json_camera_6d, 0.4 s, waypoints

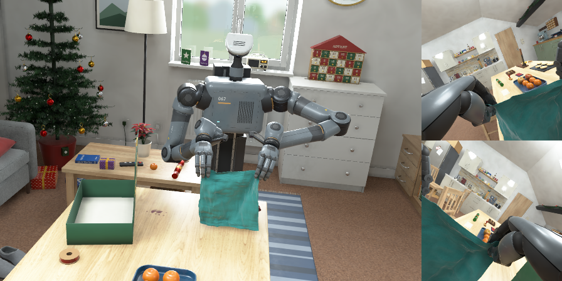R -17 129 1653, -1 99 -11, -5 -11 -99, 0, tips 14 46 121, 24 55 124, 6 58 125, -13 51 121. L 183 134 1644, -35 93 -9, -3 8 100, 0, tips 14 -47 120, 24 -54 124, 6 -55 124, -13 -49 121. Base. Camera 917, 7 -94 -34
{"right": {"position": [-0.017, 0.129, 1.653], "rotation": [0.998, 0.009, -0.056, -0.055, -0.109, -0.992], "gripper": 0.000, "thumb": [0.014, 0.046, 0.121], "index": [0.024, 0.055, 0.124], "middle": [0.006, 0.058, 0.125], "ring": [-0.013, 0.051, 0.121]}, "left": {"position": [0.183, 0.134, 1.644], "rotation": [-0.937, -0.349, -0.001, -0.032, 0.082, 0.996], "gripper": 0.000, "thumb": [0.014, -0.047, 0.120], "index": [0.024, -0.054, 0.124], "middle": [0.006, -0.055, 0.124], "ring": [-0.013, -0.049, 0.121]}, "base": [0.000, 0.000, 0.000]}

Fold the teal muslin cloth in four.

{"right": {"position": [-0.017, 0.130, 1.652], "rotation": [0.998, 0.007, -0.061, -0.059, -0.108, -0.992], "gripper": 0.000, "thumb": [0.020, 0.067, 0.110], "index": [0.023, 0.040, 0.117], "middle": [0.006, 0.047, 0.120], "ring": [-0.013, 0.051, 0.121]}, "left": {"position": [0.183, 0.134, 1.644], "rotation": [-0.939, -0.344, 0.011, -0.022, 0.089, 0.996], "gripper": 0.000, "thumb": [0.020, -0.067, 0.109], "index": [0.023, -0.038, 0.117], "middle": [0.006, -0.046, 0.120], "ring": [-0.013, -0.050, 0.121]}, "base": [0.000, 0.000, 0.000]}
